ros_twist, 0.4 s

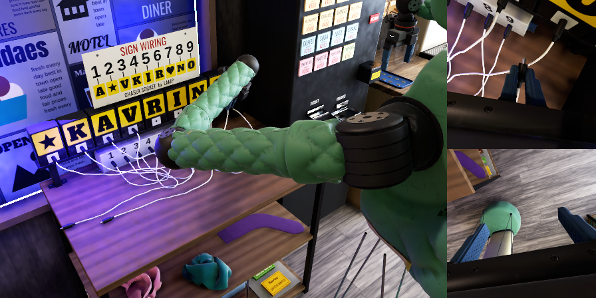R 508 -402 366, 0 0 -100, 0 -100 0, 110. L 894 53 158, 40 13 -91, 30 -95 -1, 13. Base. Camera -305 800 928, 71 -42 -57, -53 -85 -2

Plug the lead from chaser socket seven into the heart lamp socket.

right_twist: {linear: {x: 0.000, y: -0.001, z: 0.000}, angular: {x: 0.00, y: 0.00, z: 0.00}}
right_gripper: {position: 0.110}
left_twist: {linear: {x: 0.103, y: -0.249, z: -0.011}, angular: {x: 0.01, y: 0.01, z: -0.46}}
left_gripper: {position: 0.000}
cmd_vel: {linear: {x: 0.000, y: 0.000}, angular: {z: 0.000}}
